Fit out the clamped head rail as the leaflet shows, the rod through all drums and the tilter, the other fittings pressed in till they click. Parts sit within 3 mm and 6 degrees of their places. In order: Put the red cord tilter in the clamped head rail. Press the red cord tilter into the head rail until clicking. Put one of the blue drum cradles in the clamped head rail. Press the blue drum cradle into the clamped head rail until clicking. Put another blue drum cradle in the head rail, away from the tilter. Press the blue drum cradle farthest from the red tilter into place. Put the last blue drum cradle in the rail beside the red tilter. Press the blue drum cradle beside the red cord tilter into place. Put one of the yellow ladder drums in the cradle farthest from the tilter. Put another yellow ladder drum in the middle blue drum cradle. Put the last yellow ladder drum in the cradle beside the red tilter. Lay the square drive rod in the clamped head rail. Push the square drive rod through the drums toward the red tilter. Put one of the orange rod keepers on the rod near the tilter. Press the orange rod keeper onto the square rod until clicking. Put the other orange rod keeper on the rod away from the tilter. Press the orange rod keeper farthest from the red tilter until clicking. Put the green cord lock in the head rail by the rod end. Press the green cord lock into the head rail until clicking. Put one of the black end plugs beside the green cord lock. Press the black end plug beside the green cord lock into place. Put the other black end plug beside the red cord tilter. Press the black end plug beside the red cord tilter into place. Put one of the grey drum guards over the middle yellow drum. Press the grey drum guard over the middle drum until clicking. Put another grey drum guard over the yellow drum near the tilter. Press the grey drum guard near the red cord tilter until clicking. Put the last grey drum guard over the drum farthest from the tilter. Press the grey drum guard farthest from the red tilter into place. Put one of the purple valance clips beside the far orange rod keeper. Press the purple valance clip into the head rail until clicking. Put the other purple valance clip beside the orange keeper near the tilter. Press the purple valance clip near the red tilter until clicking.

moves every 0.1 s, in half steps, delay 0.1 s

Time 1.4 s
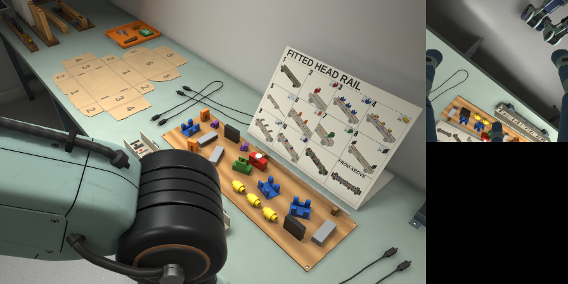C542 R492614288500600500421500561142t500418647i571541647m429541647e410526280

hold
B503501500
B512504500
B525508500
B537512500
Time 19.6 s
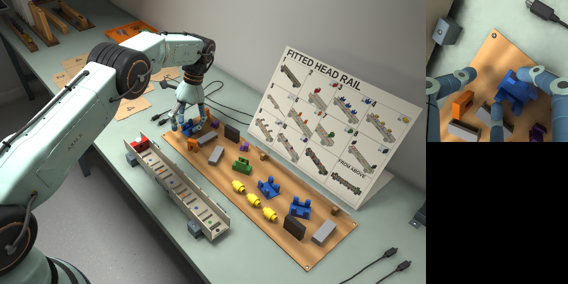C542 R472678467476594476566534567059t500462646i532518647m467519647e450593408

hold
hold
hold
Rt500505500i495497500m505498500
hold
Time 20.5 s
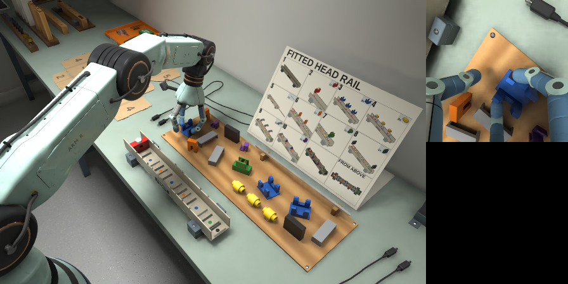C542 R472679467476594476566534567047t500469646i528515647m472516647e450593408

Rt500508497i486493494m514493494
Rt500510496i483492493m516492493
R500498500m516493494
R500496500
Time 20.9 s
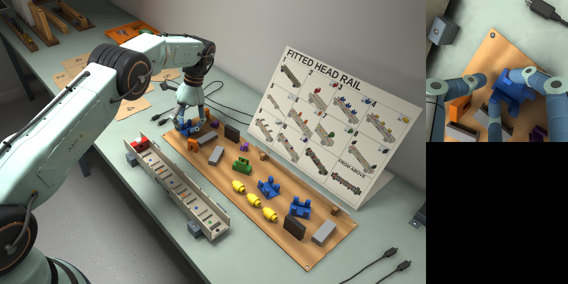C542 R472679467476594476566534567037t500478643i526510645m473511645e450593408

R500488500t500500501i485497495m515497495
R500476500t500491504i500505502m501504502
R500468500m501505502
R499466498i500506502m502505502
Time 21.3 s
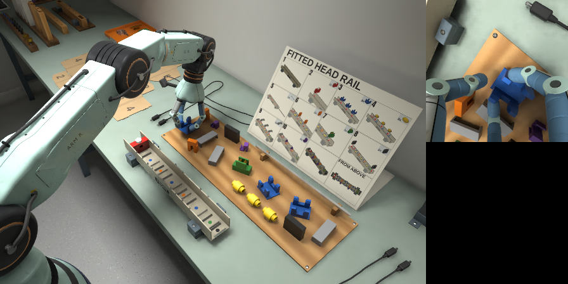C542 R472674467476594476566534567043t500473646i527513647m472513647e450590407

R499472498t500498501i498505500m504504501
R500488500i497504499m504503500
Ri496502499m504502499
Rm505500499
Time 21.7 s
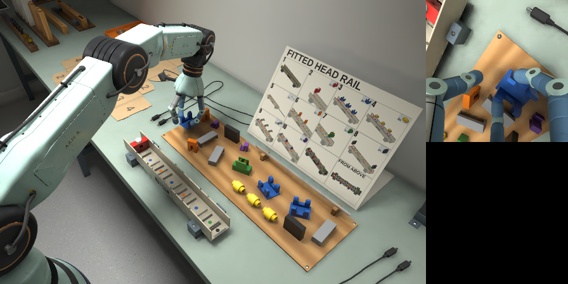C542 R472671467476594476566534567047t500471647i528518648m473517648e449588407

Ri495499499
Ri494498499m505498499
R499484496m505498498
R498458488498502501500i494497498m506497498
R496444467i494497498
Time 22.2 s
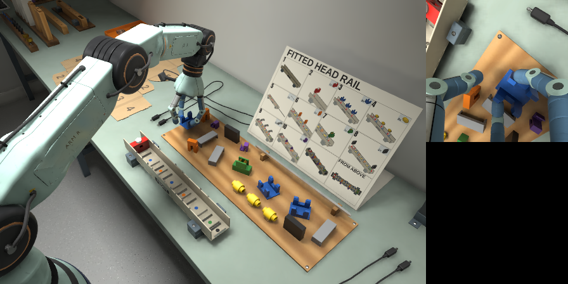C542 R472670466476594476566534567046t500471647i527517648m473517648e449587406

R490448431497502503500i493497498m506498498
R484462402495504504500i493497498m507498498
R481482389494504505500i492497498
R480494382494504505500m507498498
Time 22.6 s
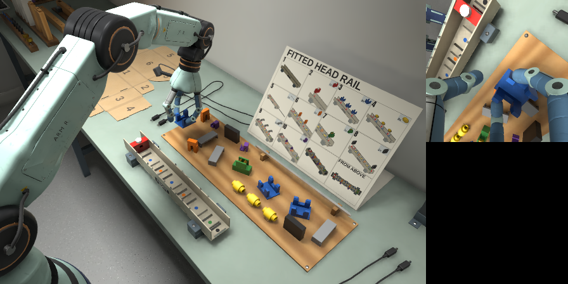C542 R470659449473593475567537564045t500471647i527515647m473515647e447563394

R480500379494504505500m508498497
R479500377494504505500i491499497
R480500382494502505500
R483504395495502504500
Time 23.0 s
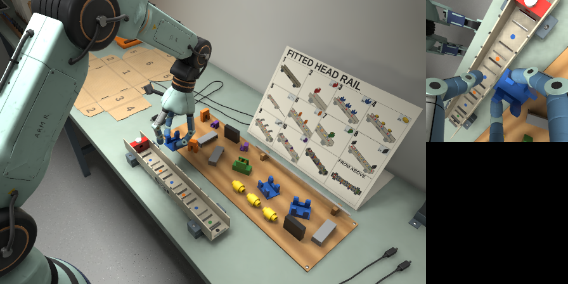C542 R466658426470591473568541561044t500471647i527514647m473515647e446551384

R488512419497502503500i491499498m509498498
R491512448
R496506480i490500498m510498498
R499502496
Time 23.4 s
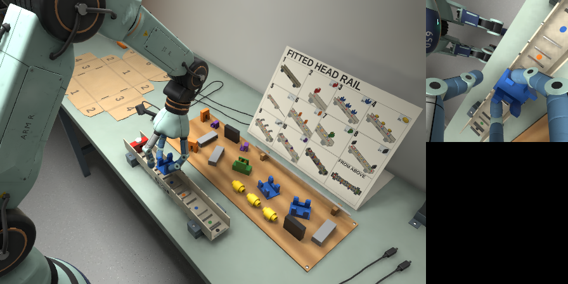C542 R463660408468590472568543560044t500471647i527514647m473514647e444544375

hold
Rm511498497
Ri489499497
R501504502
R504512505503500500500
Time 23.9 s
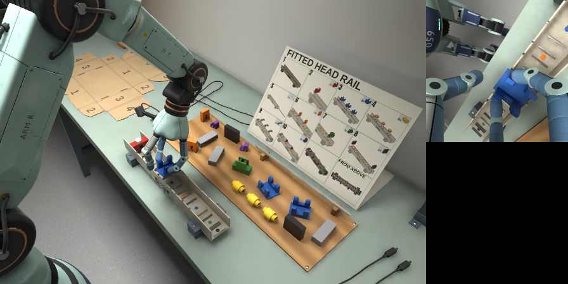C542 R463660407468590471568543559044t500471647i527515647m473514647e444544375

R505516506i488499497m512499497
R503514503
R501510502m512499496
R501508502i488498496m513498496
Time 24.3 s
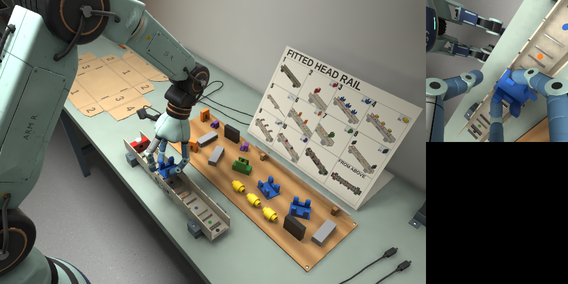C542 R463664408468590472568543560044t500471647i526515647m473515647e446546377

R501512502503500497500
R500520500505500496500i487498496
R496530495508500491500
R492540494514500483500m513499496
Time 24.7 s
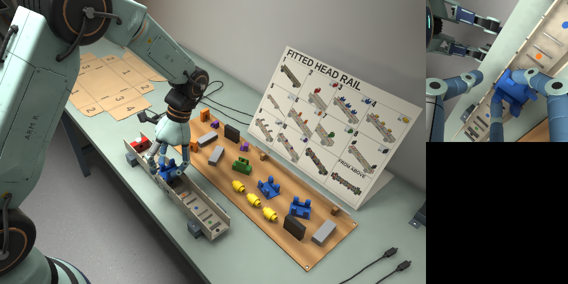C542 R464666408469591474568541561044t500471647i526515647m474514647e446546377

R492538494516500482500i486498496m514499496
R495528497510500487500
R499518498505500493500
hold
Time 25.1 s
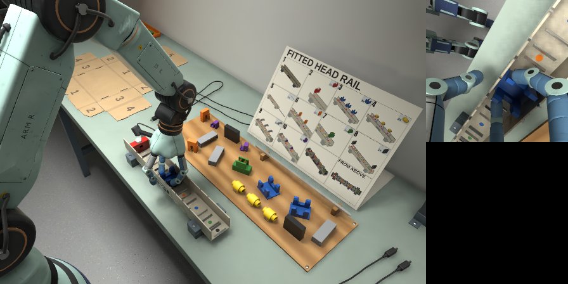C542 R462675407480596483572527564044t500471647i526515647m474515647e444545376

hold
Ri485498496m515499496
hold
Rt500488500i496504497m504505497
Ri498506498m502506498
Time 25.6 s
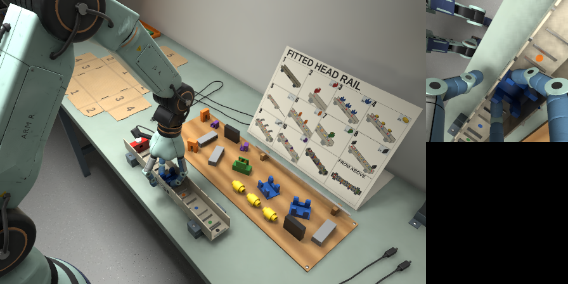C542 R463675407480597483572526564044t500471647i526514647m474514647e444545376

Ri499507498m501507498
Ri500506499m500507499
Ri502505500m498506500
Ri503503500m497504500
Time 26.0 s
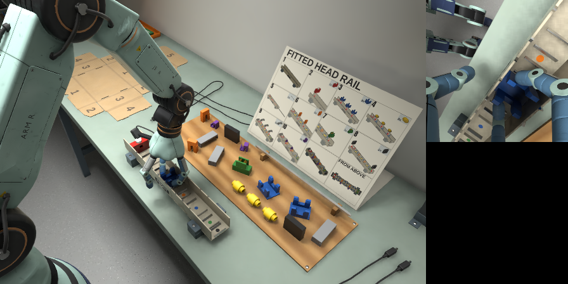C542 R462675407480597483572526564057t500459647i528520645m472520645e444545376

Ri506500501m494499501
Ri506498501m494498501
R500490500i505498501m495497501
R500470500i503499501
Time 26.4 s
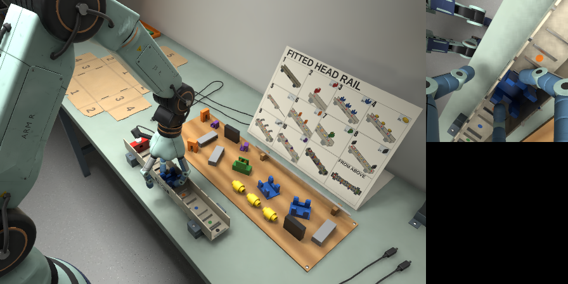C542 R463675407480597483572526564064t500459647i533521646m468522646e444545376

R508464509502500496500
R522472521508500491500
R538484533513500487500
R549496540514500483500
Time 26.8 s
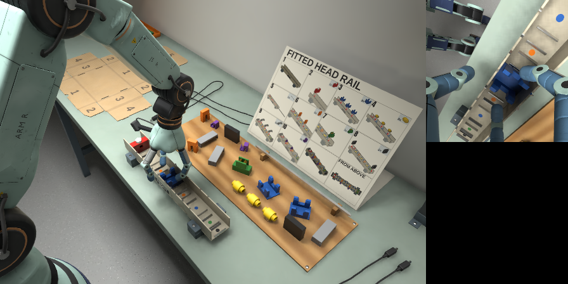C542 R465669410484598486573522565066t500459647i536521647m465520646e442542373

R543512537513500484500
R530530527508500488500
R517540514
R507544505
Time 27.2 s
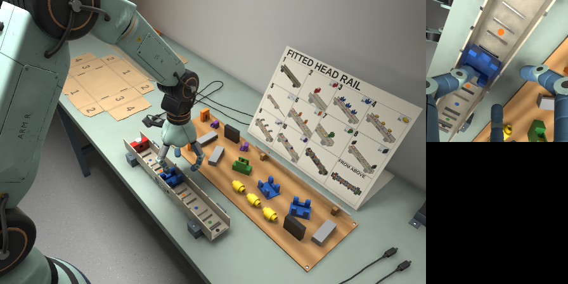C542 R474671417494600494575508566066t500459647i536521647m465520646e443543375

R501536502502500499500
R499526498
R499518498
R500516500
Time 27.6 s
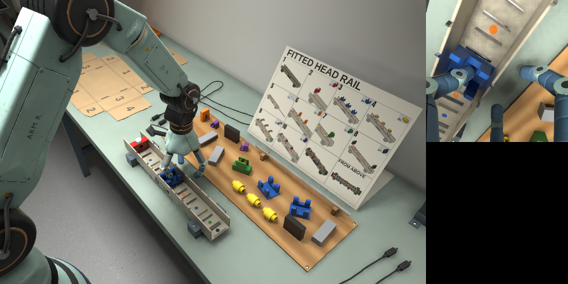C542 R475680418495600495575507566066t500459646i536521647m465520646e446548379

R500522500
R500528500
R500532500
R500534500t500500502
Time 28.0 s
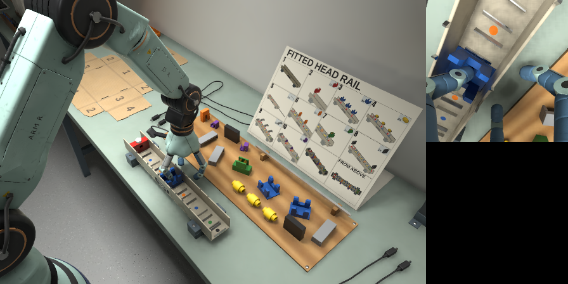C542 R475681418493600494575510566066t500459645i536521647m465520646e448549380

R500536500t500500503
hold
Rt500500504
hold
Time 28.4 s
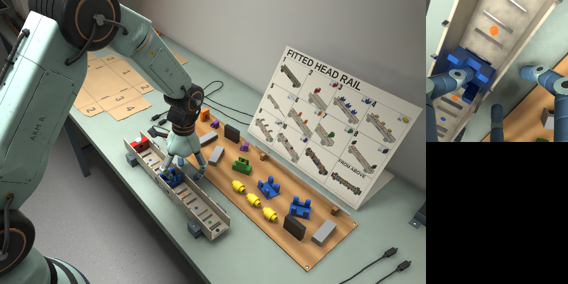C542 R475681418491599492574512566066t500459644i536521647m465520646e448550381

Rt500500504
R499522498t500503502i497498500m502499501
R499502498t500502501i495497499m504498500
R500478500t500515497i480489494m519489494
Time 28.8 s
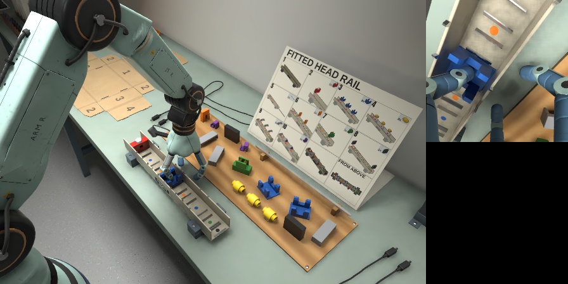C542 R475681418491599492574512566065t500460646i535520647m465520646e448550381

R500456500t500527490i467481484m533481484
R512444493505504496500t500499500i503502501m497502501
R535442486503510500500
R566456476501520504500t500484505
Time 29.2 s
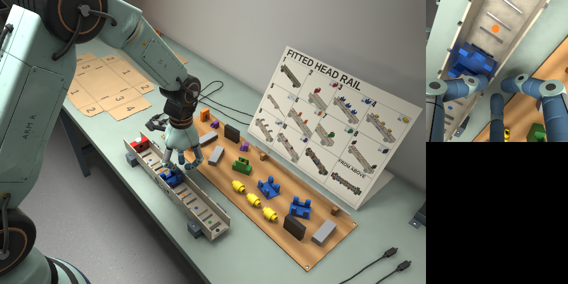C542 R476672417494600495576508565017t500478641i512507639m488507639e444544376

R591478466502532509500t500494502
R608494458503542510500
R614498455502548512500
R614500455499552514500
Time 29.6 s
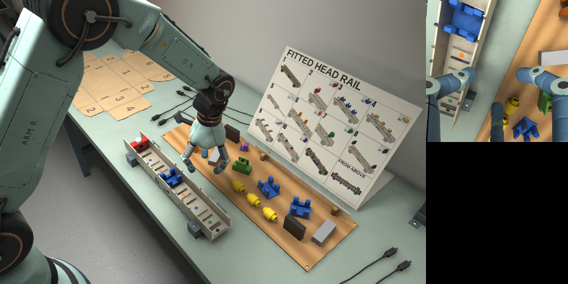C542 R494666411488599499588511546058t500462647i531518646m468519646e452546370

R614502455497554515500
R614502455496554514500
R615502454496552514500
R612504454494548515500
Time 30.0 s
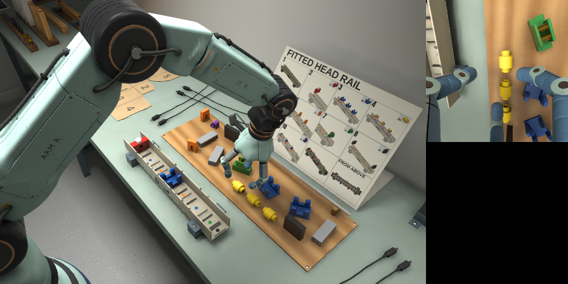C542 R523666400476597505597524502058t500462647i532518646m468519646e474561364

R608510458496542514500
R593520465495532509500
R566534474495522507500
R535530486498514504500
